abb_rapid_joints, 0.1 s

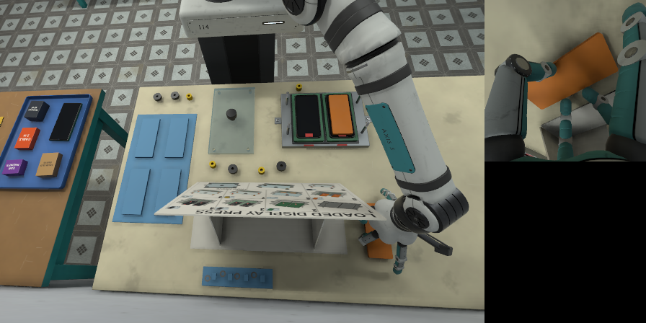R joints -34 72 52 0 56 125, 647 395 30, 0 0 -100, -2 -100 0, 51, tips 0 -33 146, 97 -32 141, 20 28 146, -19 27 146, -97 -32 141. Torso joints 780. Base. Camera 759 119 739, -39 -10 -92, -3 99 -10
MoveAbsJ [-33.8,72.0,52.2,0.2,55.7,124.7], vmax, fine, tool0;
g_MoveTo 50.6;
Set_thumb [0.0,-32.5,145.8];
Set_index [97.5,-31.6,141.2];
Set_middle [19.5,28.1,145.6];
Set_ring [-18.7,27.5,145.9];
Set_little [-97.3,-31.7,141.3];
Set_torso [780.0];
Set_base [0.0,0.0,0.0];

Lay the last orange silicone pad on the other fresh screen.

MoveAbsJ [-36.2,66.8,60.0,-0.3,53.3,127.0], vmax, fine, tool0;
g_MoveTo 35.9;
Set_thumb [0.0,-27.0,143.7];
Set_index [94.1,-30.1,143.1];
Set_middle [17.3,23.0,144.6];
Set_ring [-16.7,22.9,144.3];
Set_little [-93.6,-30.2,143.4];
Set_base [0.0,0.1,0.0];
